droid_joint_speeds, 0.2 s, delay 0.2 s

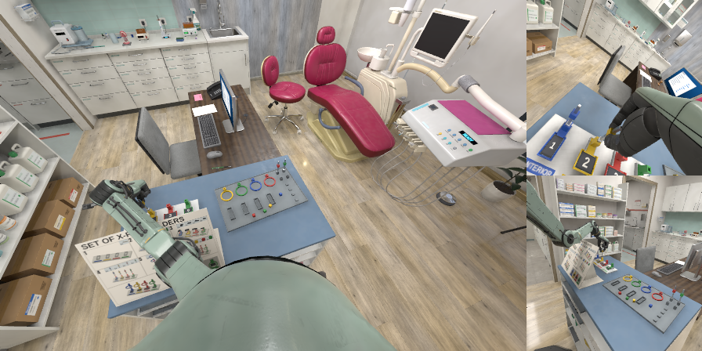R joints -56 39 66 -22 -77 39, 540 568 135, -3 -1 -100, 96 29 -3, 1, tips 20 41 149, 21 69 150, 8 53 78, -13 51 69. Torso joints 746. Base. Camera 106 2 871, 64 2 -77, 3 -100 0

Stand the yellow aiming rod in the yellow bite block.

[0.00, 0.02, -0.05, 0.00, 0.01, 0.01, 1.00, 0.000, 0.000, 0.000, 0.000, 0.000, 0.000, 0.000, 0.000, 0.000, 0.000, 0.000, 0.000, 0.000, 0.000, 0.000, 0.00]
